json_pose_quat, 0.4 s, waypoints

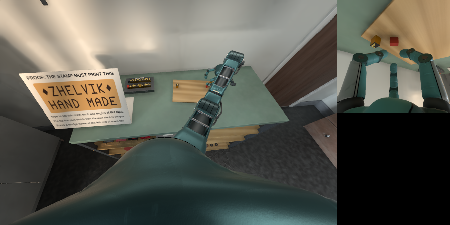R 622 -331 68, 38 33 -87, -25 94 25, 33, tips 0 -24 152, 21 12 153, -22 13 153. Base. Camera 97 -7 599, 50 -5 -86, -11 -99 0
{"arm": {"position": [0.622, -0.331, 0.068], "rotation": [0.211, -0.096, 0.961, 0.151], "gripper": 0.033, "thumb": [0.000, -0.024, 0.152], "index": [0.021, 0.012, 0.153], "middle": [-0.022, 0.013, 0.153]}, "base": [0.000, 0.000, 0.000]}

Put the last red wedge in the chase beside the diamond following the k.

{"arm": {"position": [0.622, -0.330, 0.062], "rotation": [0.211, -0.095, 0.961, 0.151], "thumb": [0.000, -0.025, 0.152], "index": [0.021, 0.013, 0.152]}}
